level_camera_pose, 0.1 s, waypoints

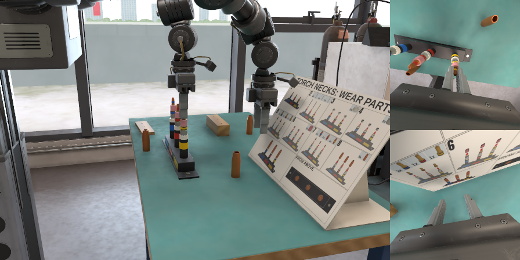R 195 282 901, 0 100 0, 14 0 -99, 45. L -31 242 893, 0 100 0, 19 0 -98, 9. Base. Camera 414, 0 31 95, 100 -1 0
R549571475500600500514500401045 L492561473500600500519500402009 B500500500

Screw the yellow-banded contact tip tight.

R549570476500600500514500401045 L492560474500600500521500402019
